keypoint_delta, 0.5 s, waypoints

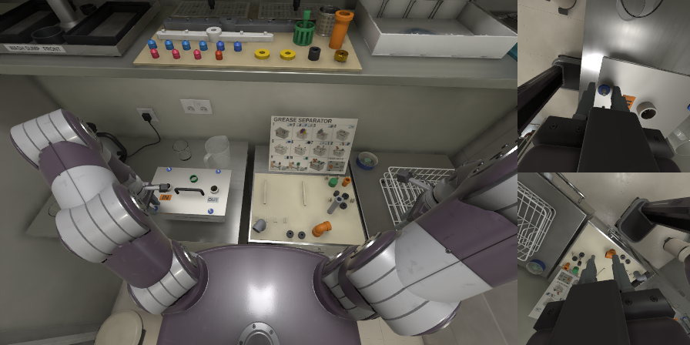R 407 544 194, 0 100 0, -68 0 -74, 31. L -406 725 320, 0 100 1, 2 -1 100, 32. Base. Camera 901, 0 83 56, 100 0 0

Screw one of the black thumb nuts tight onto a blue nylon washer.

R510591630488501525512501471 L508373451500499501500499501 B500500500
